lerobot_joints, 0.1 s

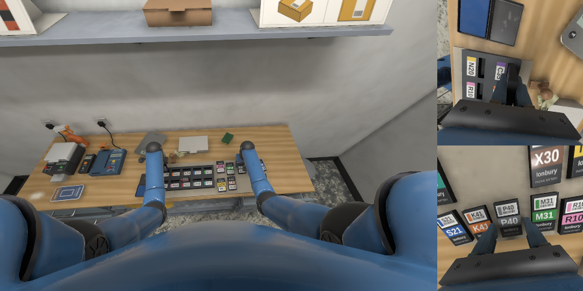R joints -4 13 69 0 -82 2, 508 -182 51, 0 0 -100, -5 100 0, 58. L joints 11 11 80 -7 -90 -101, 497 325 100, 0 12 -99, 100 1 0, 18. Torso joints 835. Base. Camera 100 -4 947, 54 -3 -84, -6 -100 0
{"right_j1.pos": -4.4, "right_j2.pos": 13.4, "right_j3.pos": 68.8, "right_j4.pos": 0.3, "right_j5.pos": -82.3, "right_j6.pos": 1.7, "right_grip.pos": 62, "left_j1.pos": 11.3, "left_j2.pos": 11.3, "left_j3.pos": 80.1, "left_j4.pos": -6.6, "left_j5.pos": -90.3, "left_j6.pos": -100.6, "left_grip.pos": 19, "t1.pos": 835.0, "forward.pos": 0.0, "left.pos": 0.0, "turn_left.pos": 0.0}

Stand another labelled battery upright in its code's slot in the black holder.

{"right_j1.pos": -4.3, "right_j2.pos": 13.9, "right_j3.pos": 66.2, "right_j4.pos": 0.3, "right_j5.pos": -80.2, "right_j6.pos": 2.2, "right_grip.pos": 62, "left_j1.pos": 11.1, "left_j2.pos": 11.2, "left_j3.pos": 79.6, "left_j4.pos": -6.6, "left_j5.pos": -89.8, "left_j6.pos": -100.3, "left_grip.pos": 16, "t1.pos": 835.0, "forward.pos": 0.1, "left.pos": -0.1, "turn_left.pos": 0.0}
